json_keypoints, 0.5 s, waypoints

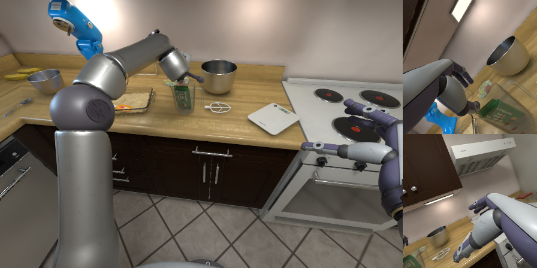R 345 -206 311, 78 51 -35, 62 -68 40, 106, tips 16 -12 136, 28 115 137, 5 116 138, -18 116 134. L 736 213 214, 50 29 -82, -86 4 -51, 49, tips 17 -19 137, 25 -84 138, 6 -84 138, -15 -85 134. Camera 51 13 538, 71 12 -70, 17 -99 0
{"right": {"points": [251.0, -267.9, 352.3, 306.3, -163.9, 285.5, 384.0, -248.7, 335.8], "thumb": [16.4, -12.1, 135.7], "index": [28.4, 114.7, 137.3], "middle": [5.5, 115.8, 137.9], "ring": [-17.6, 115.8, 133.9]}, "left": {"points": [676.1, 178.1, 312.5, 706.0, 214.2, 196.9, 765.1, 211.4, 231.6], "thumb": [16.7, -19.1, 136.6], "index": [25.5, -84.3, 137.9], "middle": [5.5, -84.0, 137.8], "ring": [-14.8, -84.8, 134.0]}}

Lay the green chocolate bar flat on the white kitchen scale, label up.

{"right": {"points": [251.1, -267.8, 352.3, 306.4, -163.8, 285.5, 384.1, -248.6, 335.8]}, "left": {"points": [697.6, 179.8, 281.1, 716.2, 214.7, 164.9, 764.7, 212.5, 183.6], "thumb": [16.8, -26.5, 136.7], "index": [25.0, -74.1, 137.8], "middle": [5.5, -73.8, 137.7], "ring": [-14.3, -73.6, 134.0]}}
